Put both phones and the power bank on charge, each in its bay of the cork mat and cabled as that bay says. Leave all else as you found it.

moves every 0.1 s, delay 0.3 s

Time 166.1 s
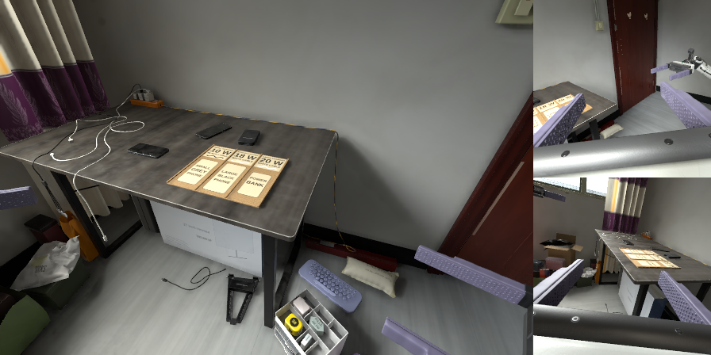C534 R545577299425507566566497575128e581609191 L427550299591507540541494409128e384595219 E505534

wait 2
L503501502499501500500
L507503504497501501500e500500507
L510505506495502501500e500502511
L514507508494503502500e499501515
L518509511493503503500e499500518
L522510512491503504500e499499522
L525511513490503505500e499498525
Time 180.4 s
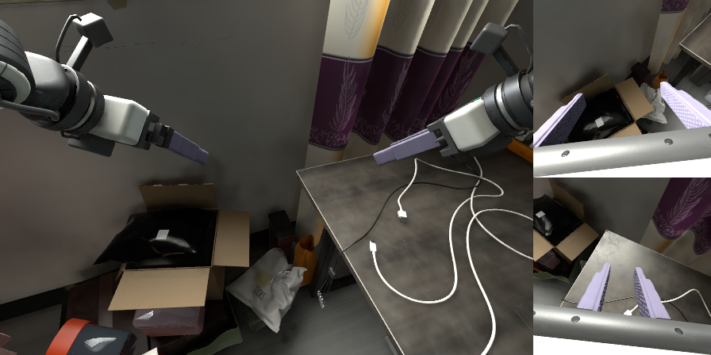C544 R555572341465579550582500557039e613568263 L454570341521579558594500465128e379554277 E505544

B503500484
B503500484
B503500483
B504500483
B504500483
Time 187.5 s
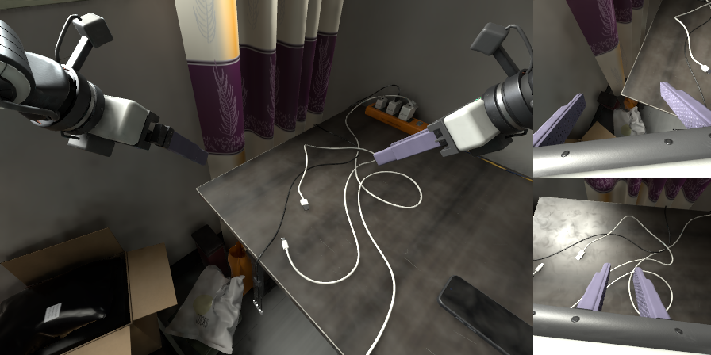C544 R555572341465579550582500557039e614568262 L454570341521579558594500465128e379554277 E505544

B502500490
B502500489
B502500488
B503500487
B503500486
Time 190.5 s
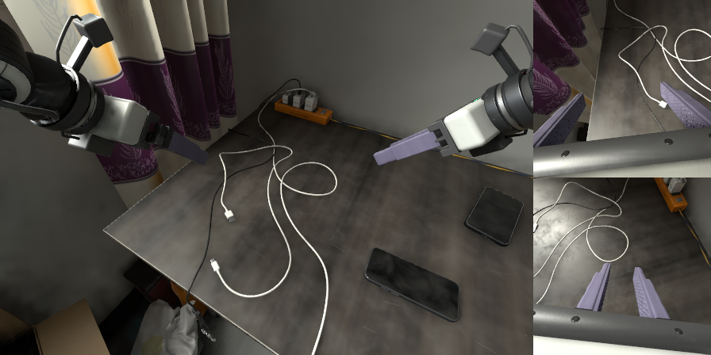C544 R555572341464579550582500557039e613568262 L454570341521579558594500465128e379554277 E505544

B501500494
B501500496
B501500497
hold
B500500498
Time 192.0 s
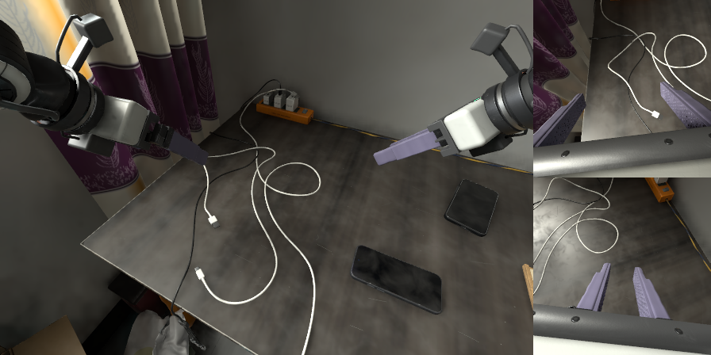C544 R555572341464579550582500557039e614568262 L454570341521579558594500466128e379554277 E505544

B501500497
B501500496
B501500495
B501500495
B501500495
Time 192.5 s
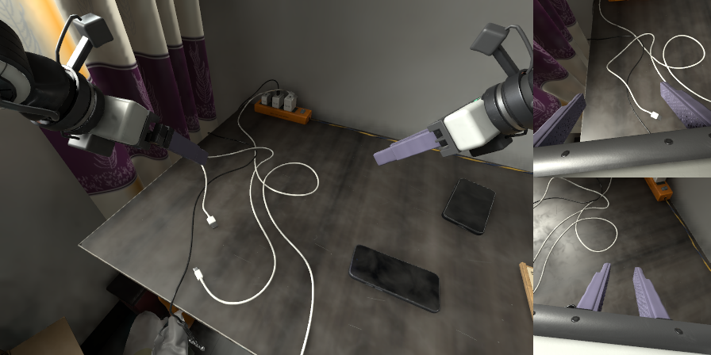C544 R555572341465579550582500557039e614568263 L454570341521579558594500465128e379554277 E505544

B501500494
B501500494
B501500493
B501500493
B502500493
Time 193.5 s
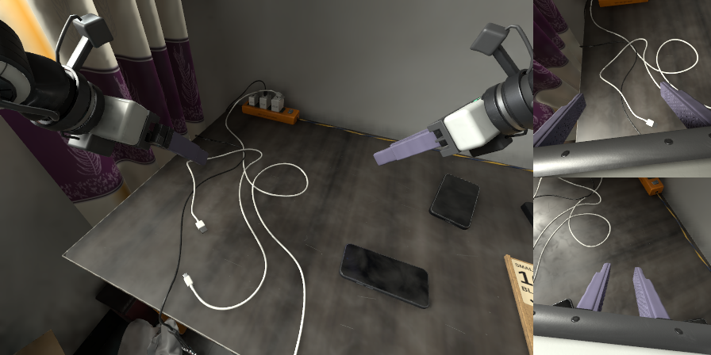C544 R555572341465579550582500557039e614568262 L454570341521579558594500465128e379554277 E505544

B502500491
B502500491
B502500491
B502500491
B501500492
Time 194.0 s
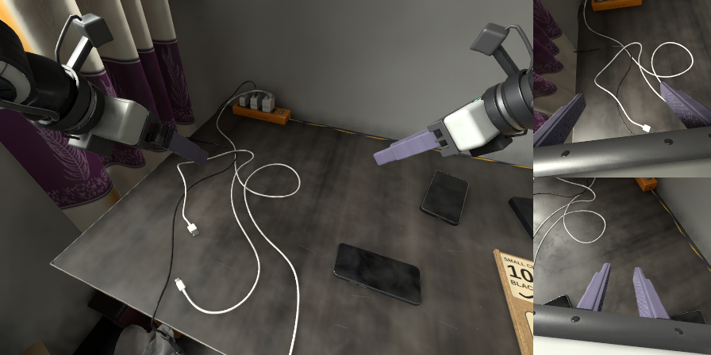C544 R555572341464579550582500557039e614568262 L454570341521579558594500465128e379554277 E505544

B501500492
B502500491
B502500491
B502500492
B501500492
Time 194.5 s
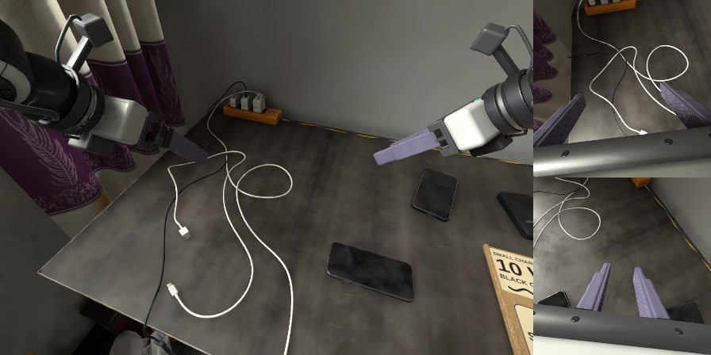C544 R555572341464579550582500557039e614568263 L454570341521579558594500465128e379554277 E505544

B501500492
B502500493
B502500493
B501500494
B501500494
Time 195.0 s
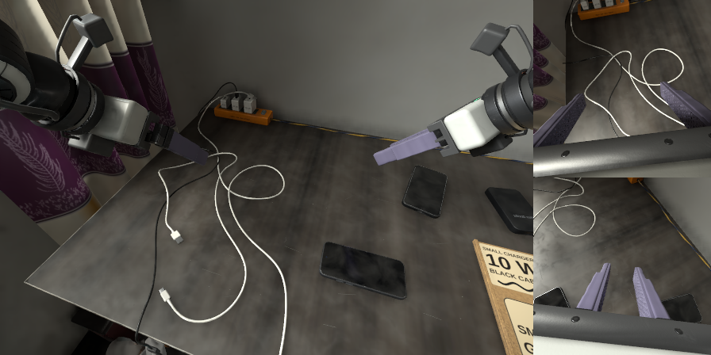C544 R555572341464579550582500557039e614568262 L454570341521579558594500465128e379554277 E505544

B501500494
B501500494
B501500495
B501500496
B501500497
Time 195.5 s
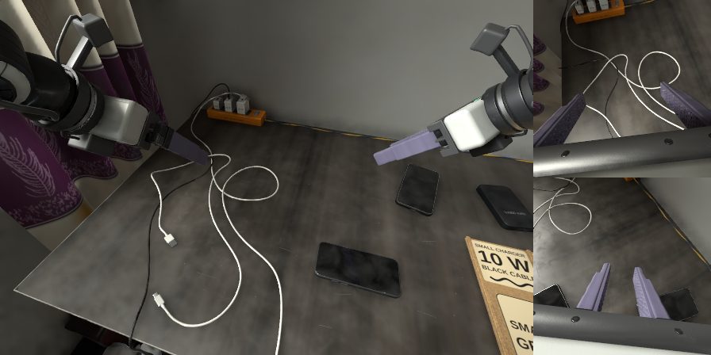C544 R555572341464579550582500557039e614568262 L454570341521579558594500465128e379554277 E505544

B501500497
B500500497
hold
B500500499
hold
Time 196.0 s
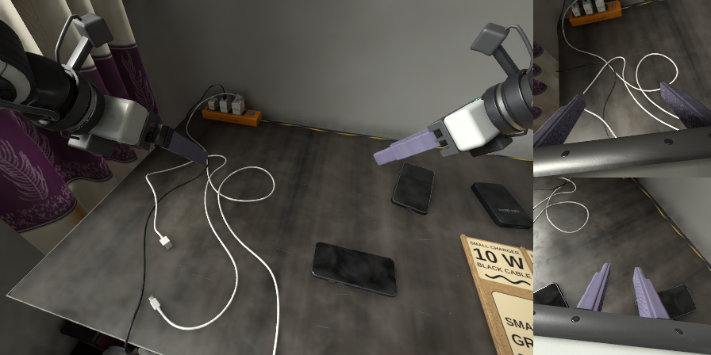C544 R555572341464579550582500557039e614568262 L454570341521579558594500465128e379554277 E505544

B501500498
B502500491
B503500485
B503500487
hold
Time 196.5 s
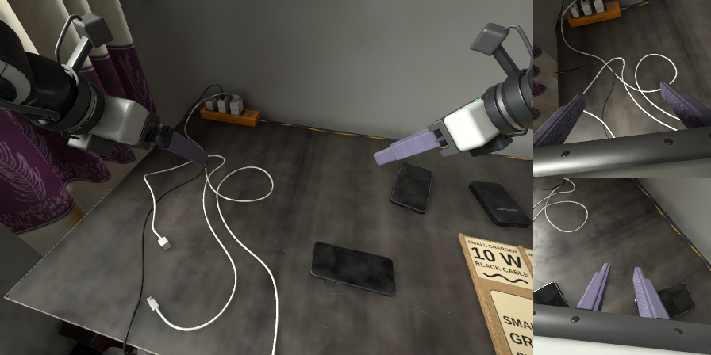C544 R555572341465579550582500557039e614568262 L454570341521579558594500465128e379554277 E505544

hold
hold
hold
hold
hold
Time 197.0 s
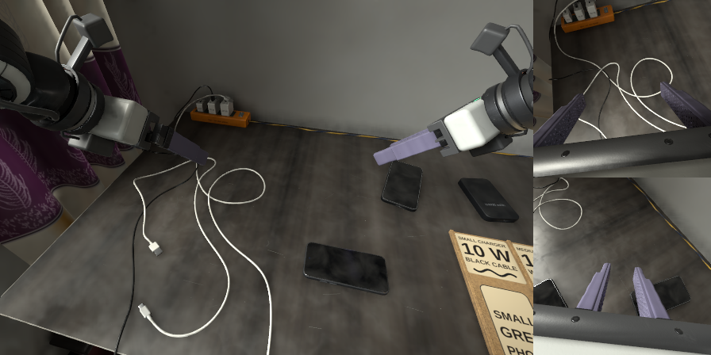C544 R555572341464579550582500557039e614568262 L454570341521579558594500465128e379554277 E505544

hold
L497503508500497500493
L494505517500493500475
L491509528499489500500
L487512538499485500460
L484515544499483500500
L483515547499482500479
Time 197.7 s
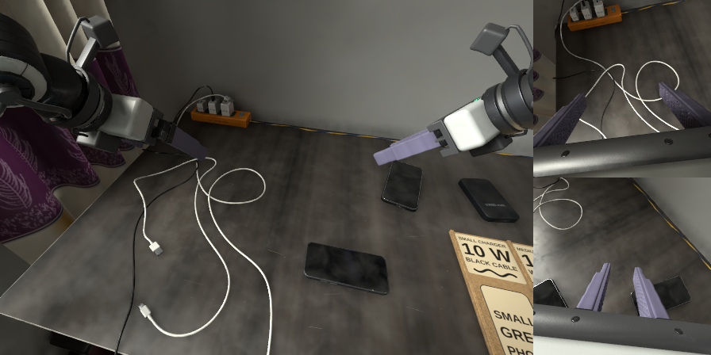C544 R555572341465579550582500557039e614568262 L453571346517579559596500472113e380554279 E505544

L483514548500481500500
L483514547500481500481
L483515547500481500500
L483515547500481500500
L483515547500481500500
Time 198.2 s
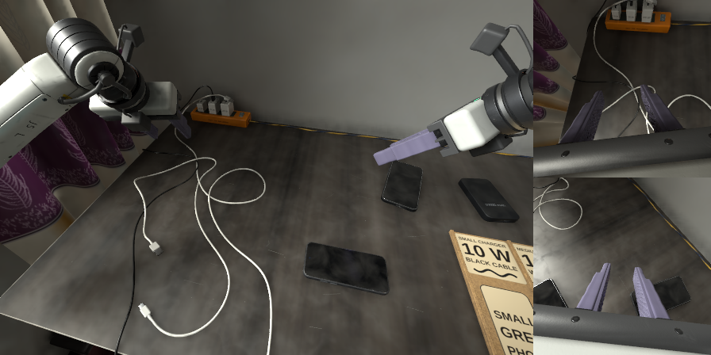C544 R555572341465579550582500557039e614568262 L444580371498581559600499505052e391557288 E505544

L484514546500481500500
L485514543500483500500
L487515539500485500500e539482517
L489518530501489501500e532485512
L491521520501493501500e523492506
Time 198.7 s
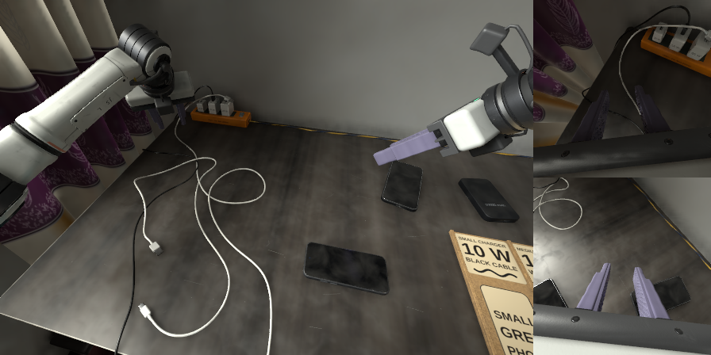C544 R555572341465579550582500557039e614568262 L435588396478582552592500540044e409555299 E505544

L494522513501497500500e513498502
L496518508e506501501
L498511504
hold
hold
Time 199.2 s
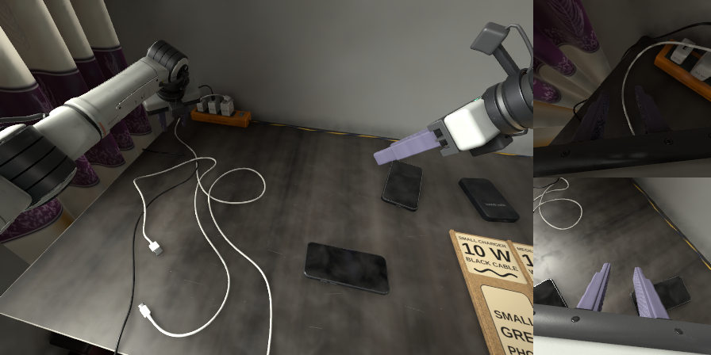C544 R555572341465579550582500557039e614568263 L430599408470582548585501553044e425548305 E505544

L500500500
L500501500500500500486
L499506500
L499512499
L499514499
L499513500
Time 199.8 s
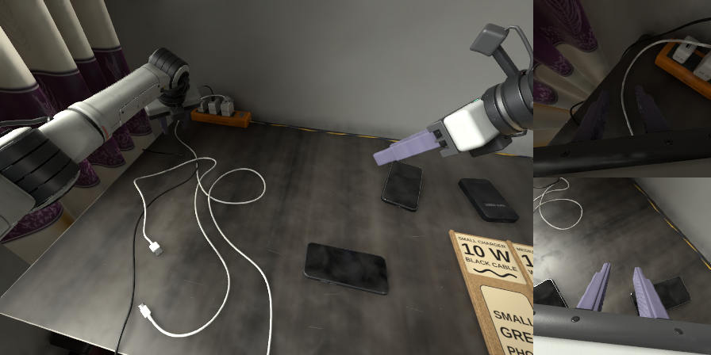C544 R555573341464579550582500557039e614569262 L429601409470582549585500553044e425549305 E505544

L500509500
hold
hold
L500503500
L500501500500500500470
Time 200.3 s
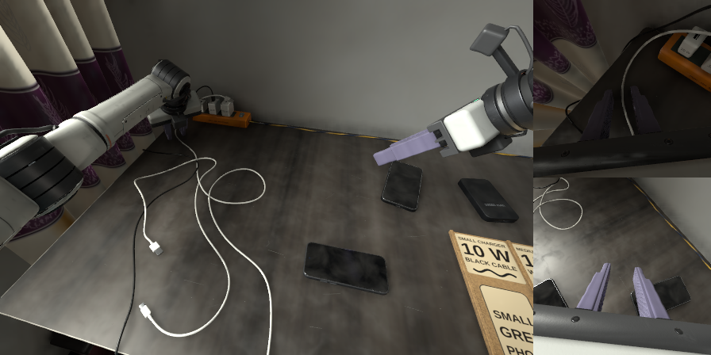C544 R555572341464579550582500557039e613569263 L429606409470582549585500553030e425552305 E505544

L500500500
hold
hold
hold
hold
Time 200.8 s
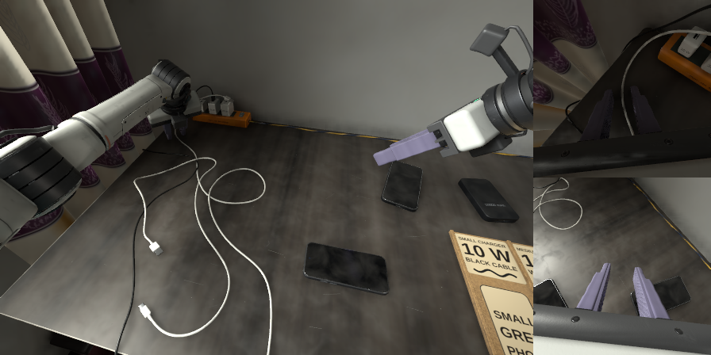C544 R555573341465579550582500557039e614569262 L429606409469582549585500553030e425552304 E505544

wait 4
L500499500
L501492500
L503483501
L504470502
L506460502
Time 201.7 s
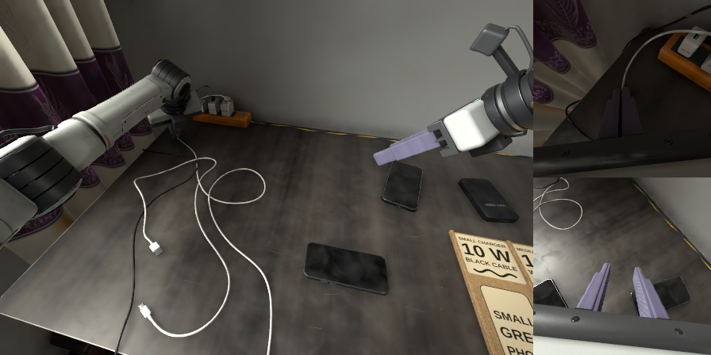C544 R555573341465579550582500557039e614569262 L429606409469582549585500553001e425552304 E505544

L507453503500501500500
L509451504500503500500
L513451506502506500500
L517452508504510501500
L520452509506514501500
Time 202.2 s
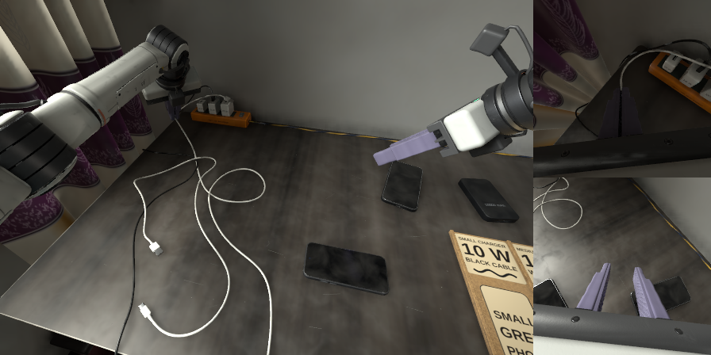C544 R555573341465579550582500557039e614569262 L432589410470582549585500552001e427543306 E505544

R499500500 L521452510507516501500
R493499501501500501500 L521453511507517502500
R485497503503499503500 L523453511506517502500
R474496506506498504500 L524453510506517501500
R464494508508498506500 L523453509507517501500
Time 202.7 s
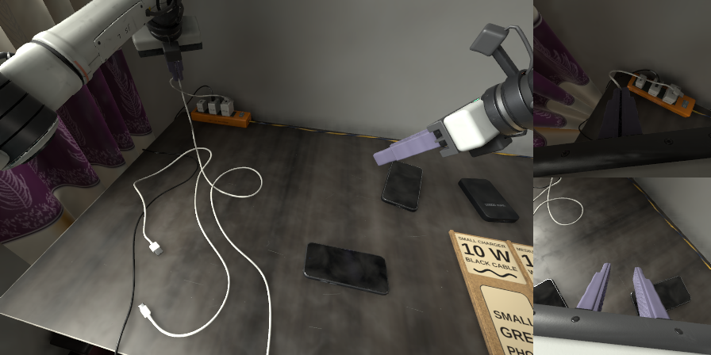C544 R555573341464579550582500557039e614569262 L441562414480577561594498533001e427532306 E505544

R457493509509498507500 L521456506507517501500
R454493510510497508500 L521460501506517501500
R452492510510497508500 L519467491505517500500
R452491510510497508500e475517509 L516474481504517499500
R452491510510497508500 L512480473502518499500
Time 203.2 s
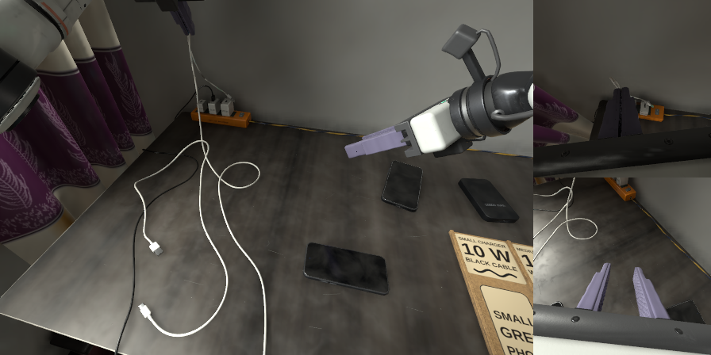C544 R539570345456569557580501560039e608573266 L453536419500568573600499501001e430521305 E505544

R454492510510497508500 L512483469502518499500
R457492509510498508500 L513484467502518499500e478511497
R461492507509498507500 L513485467501518499500e483509496
R471494505507498505500 L513485467501518499500
R481496504504499503500 L513484466501518499500
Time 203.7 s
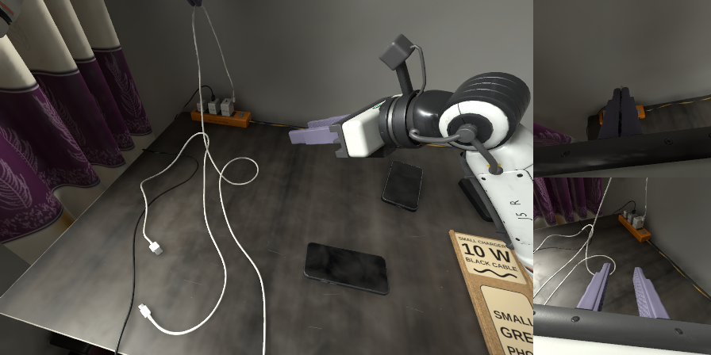C544 R513565350444550566576501565039e595581271 L462522408525563573595499468001e418522303 E505544

R491498502502499502500 L513484466501519499500
L513484466501519499500
L512484466501518498500
L512484466501517499500
L510486469501515499500
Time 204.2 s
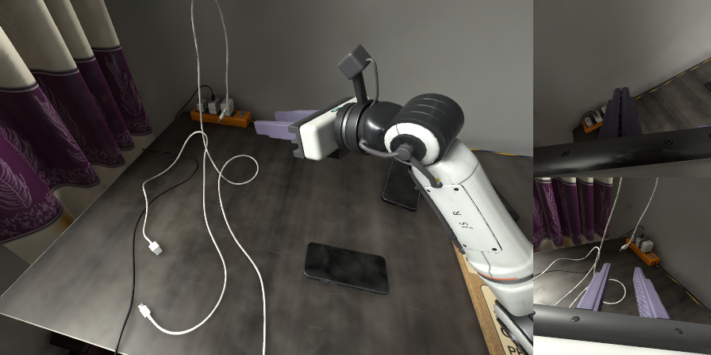C544 R499562353438538569574500567039e586585272 L469512389550560562578500438001e410525301 E505544

L509487474501513499500
L506491481500509499500
L505494486500505500500
L504495489
L503494490
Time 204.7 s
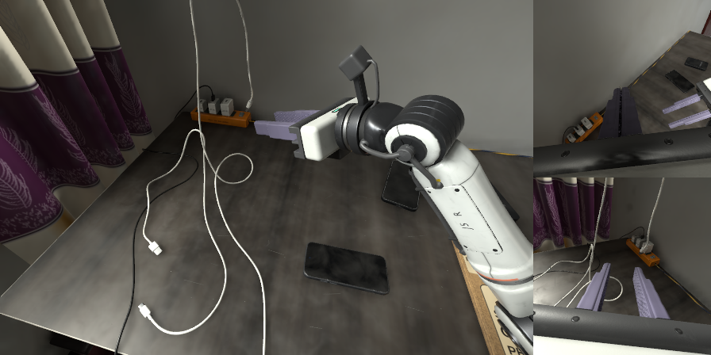C544 R499562353438538569574500567039e586585272 L475504372568557546556500417001e407524300 E505544

L503495489
L503496490
L502497495
hold
L500500500
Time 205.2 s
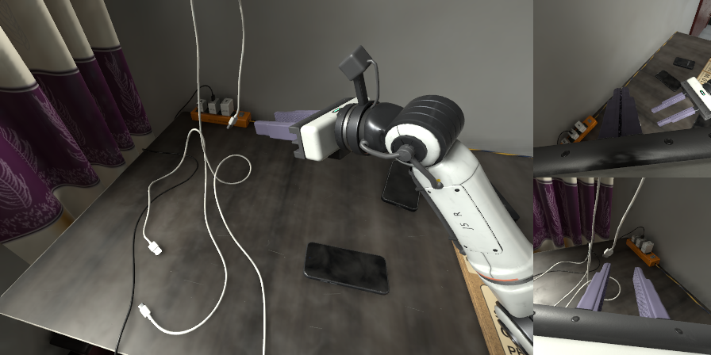C544 R499562353438538569574500567039e586585272 L477501365569557543553501415001e406523299 E505544

hold
hold
hold
hold
hold
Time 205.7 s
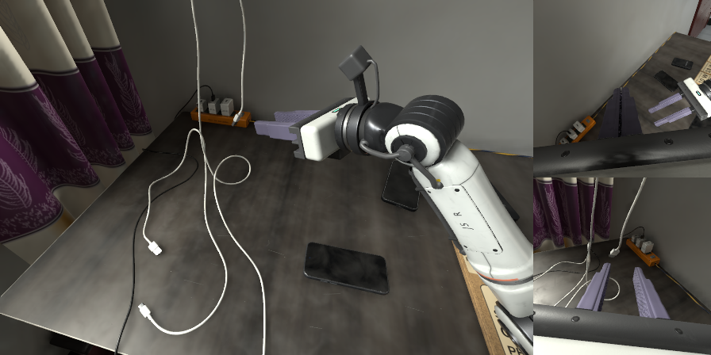C544 R499562353438538569574500567039e586585272 L478500364569557543553501415001e406523299 E505544

hold
hold
hold
hold
hold
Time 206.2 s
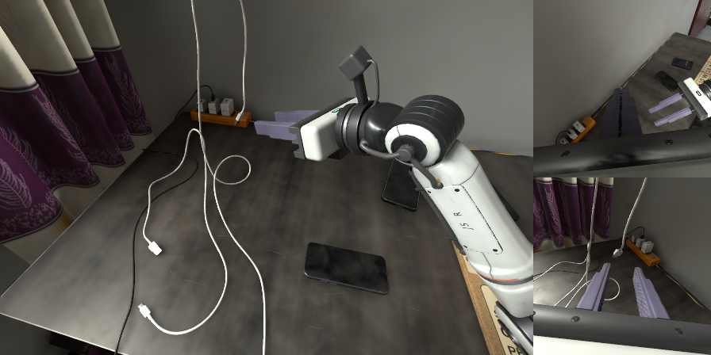C544 R499562353438538569574500567039e586585272 L478500364569557543553500415001e406523299 E505544

hold
hold
hold
hold
hold
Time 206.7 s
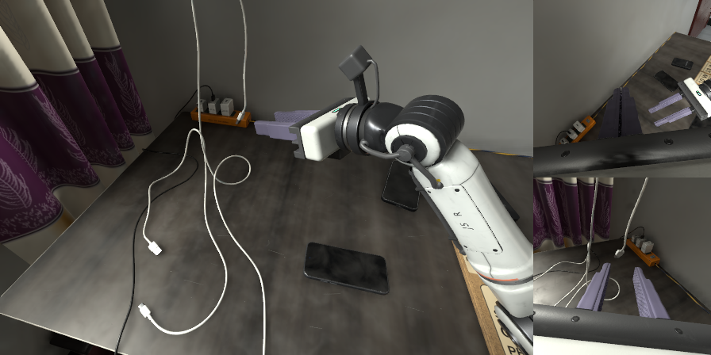C544 R499562353438538569574500567039e586585272 L478500364569557543553500415001e406523299 E505544

hold
hold
R498502502500498502500
R496505504500495505495
R494508507501492508500
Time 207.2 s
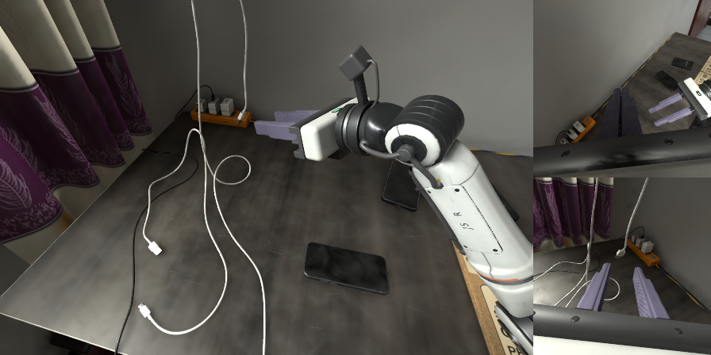C544 R499562353438538569574500567039e586585272 L478500364569557543553500415001e406523299 E505544

R492509509501490511491
R491510511501488513500
R491511512502487514500
R492511511501487513500
R493509510501488512500
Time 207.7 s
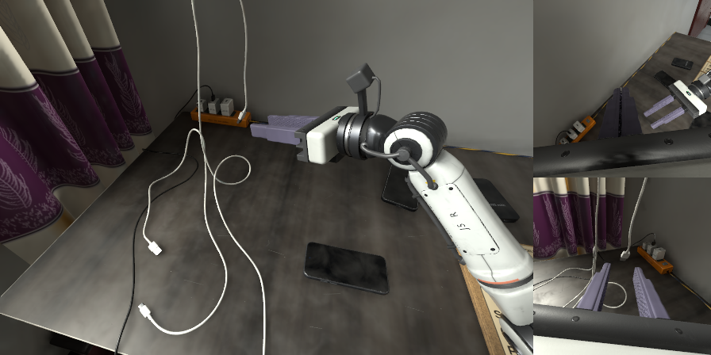C544 R496566356425528559564509576032e588588269 L478500364569557543553500415001e406523299 E505544

R492506508502492509500
R490504506501495506500
R488502505500497503500
R487501506500499501500
R487501506
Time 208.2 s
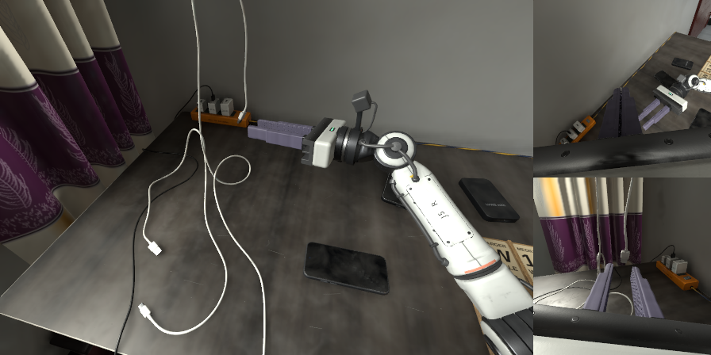C544 R491571362410509543544519588030e583591269 L478500364569557543553501415001e406523299 E505544

R486501506
R487501506
R488501505
R493501503
hold
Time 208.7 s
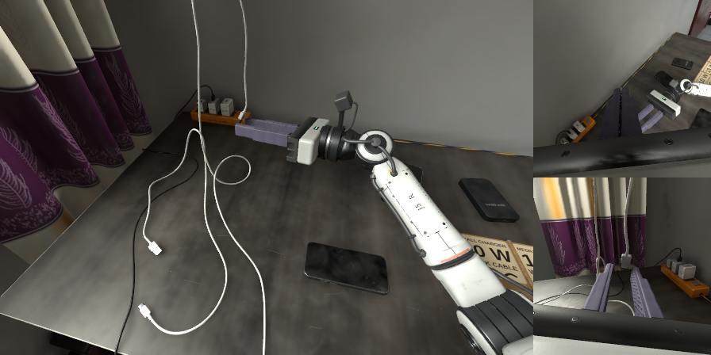C544 R484572365409507541542520589030e576590272 L478500364569557543553501415001e406523299 E505544

hold
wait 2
R498500502
R497500503500500500470
hold
hold
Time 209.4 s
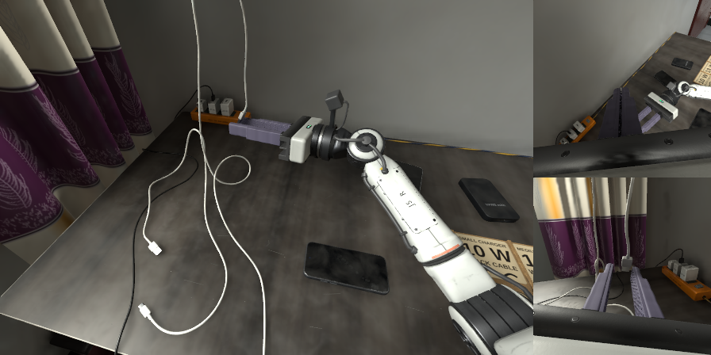C544 R481572366409507542542520588030e574589273 L478500364569557543553500415001e406523299 E505544

hold
hold
hold
hold
hold
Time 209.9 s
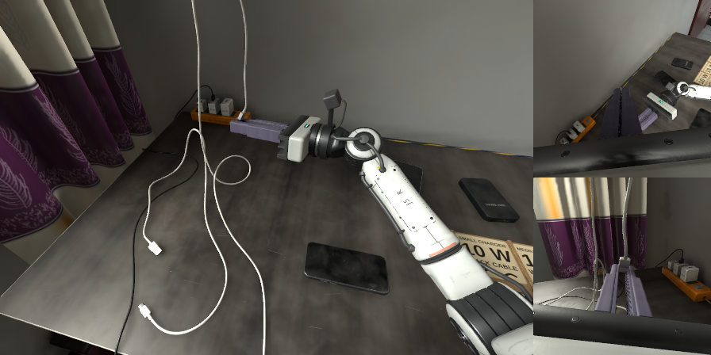C544 R481572367409507542542520588011e573589274 L478500364569557543553500415001e406523299 E505544

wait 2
L497507503499499500500
L494516506498498501500
R499500500 L489527510497497503500
L485536513497495504500
L483543515496494504500
L481545516496494504500
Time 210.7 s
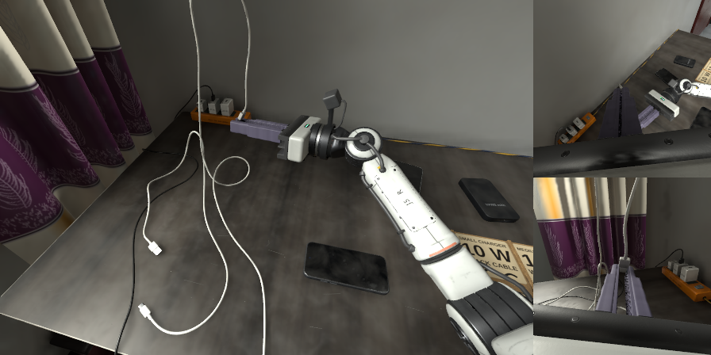C544 R481572367409507542542520588011e573589274 L476505366568559544554499416001e405524299 E505544

L481546516496494505500
L481547516496494505500
L481546516496494505500
L480546516496494505500
R500501500500500496500 L481545517496494505500
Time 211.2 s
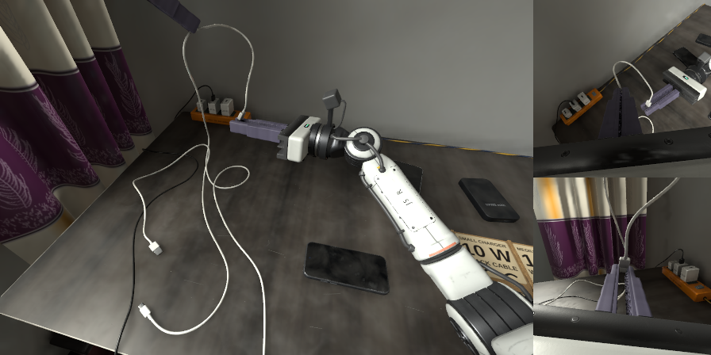C544 R481572367409507542542520588011e573589274 L466529374558568546563499423001e400534297 E505544

R500502501500500492500 L481546516496494505500
R501504501500500486500 L481545516496494504500
R502506501499500481500 L480545516496494504500e502516499
R503506502499500478500 L482543515496494505500
R503506502499500479500 L485540513496494505500
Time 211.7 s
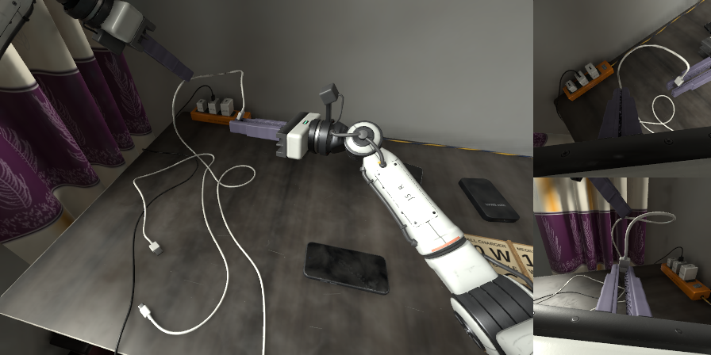C544 R481573367410515542544516588011e574587276 L456554383546576546572499430001e397542295 E505544

R503504501499500484500 L488529510498496503500
R502503500499500489500 L492518506499497501529
R501502500500500494500 L496508503
R500500500 L499502501500500501500
hold
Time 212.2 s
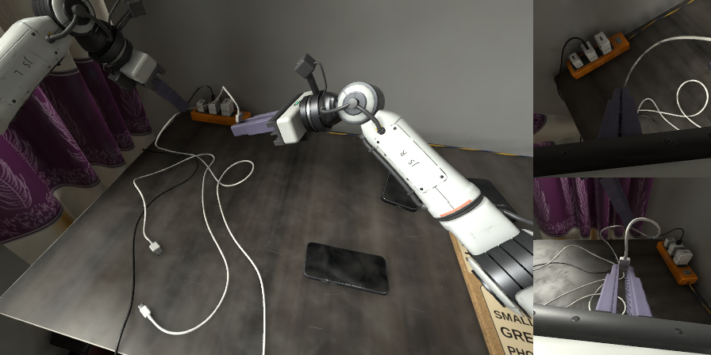C544 R482576368421545541547502588011e578573284 L447575390537582545578500437001e398549295 E505544

hold
hold
hold
hold
L499499500
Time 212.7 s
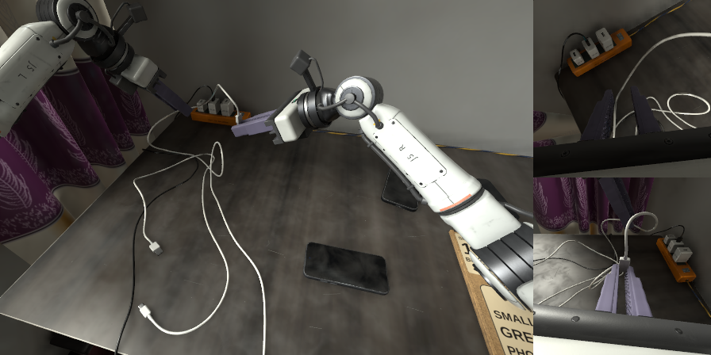C544 R482576368422548541547500588011e578571285 L447576391535582545578500438030e399549295 E505544

L496495498
L492489495
L486480490
L484474486500499499500
L495476482503498498500
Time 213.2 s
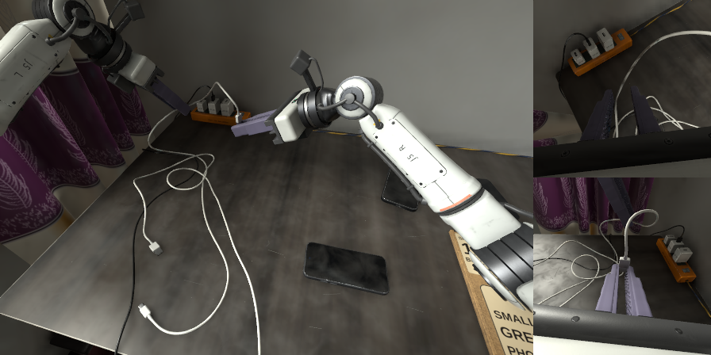C544 R482576368422548541547500588011e578571285 L446575390535582545578500438030e398549295 E505544

L510483479505498497500
L524489476507497495500
L533493475509496494500
L537495474509496493500
L538495474509496493497
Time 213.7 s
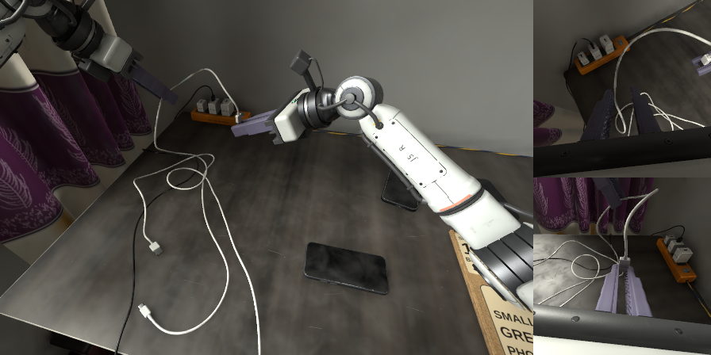C544 R482576368422548541547500588011e578571285 L445563381537578551580501440030e390548290 E505544

L538495474510496493500
L539495474510496493500
L536496475509496494500
L532496478507496495500
L524496483505497496500
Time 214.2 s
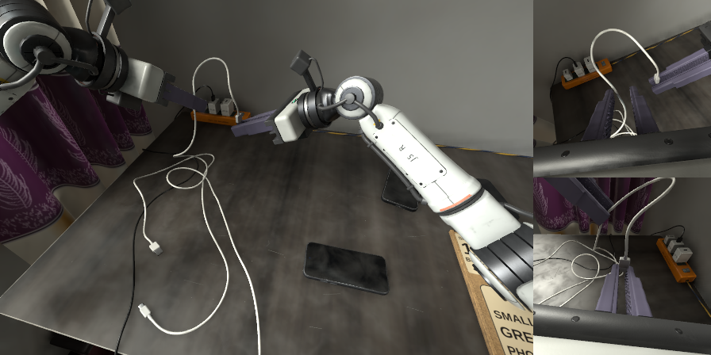C544 R482576368422548541547500588011e578571285 L465560366540562568585501448027e384555283 E505544

L516497489504499497500
L508500495
hold
L500500500500500500500
hold
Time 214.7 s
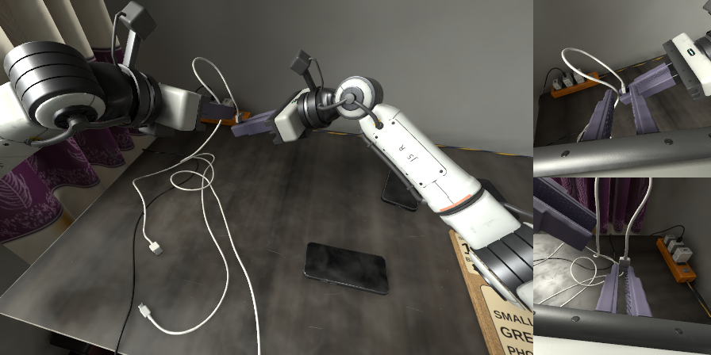C544 R482576368422548541547500588011e578571285 L478558357541550576588500453027e388560284 E505544

hold
hold
hold
hold
hold
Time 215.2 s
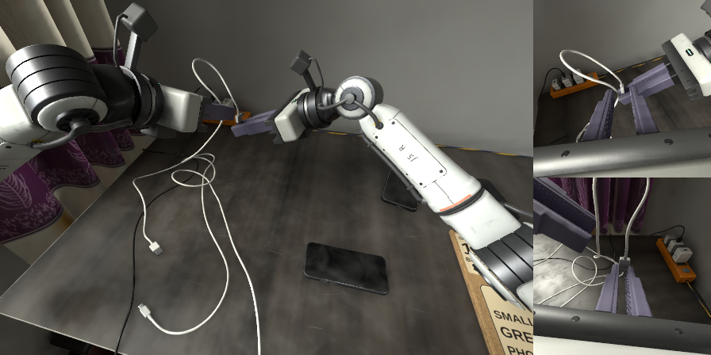C544 R482576368422548541547500588011e578571285 L478558357541550576588500453027e388560284 E505544

hold
hold
hold
hold
hold
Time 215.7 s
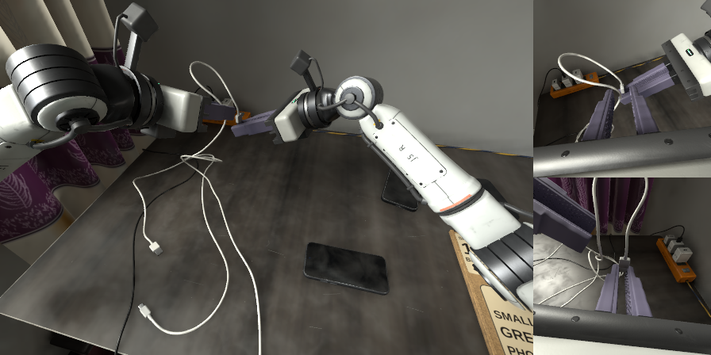C544 R482576368422548541547500588011e578571285 L478558357541550576588500453027e388560284 E505544

L503497496500500500493
L506495493
L512497494
L515502498
L514506505
L510509512500500501500
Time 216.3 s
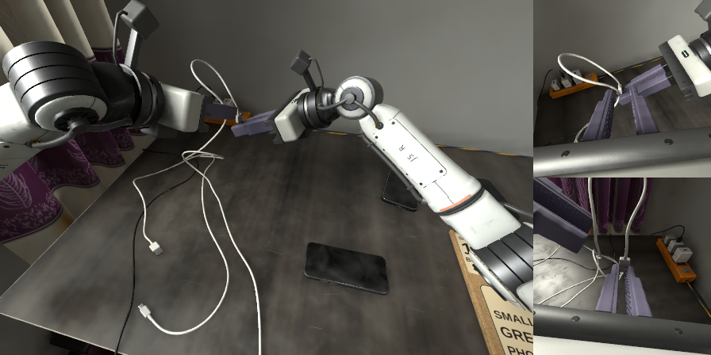C544 R482576368422548541547500588011e578571285 L480557355541550576588500453027e389560285 E505544

L505510516
L500509516500499501500
L495508516
L492507516
L495507514
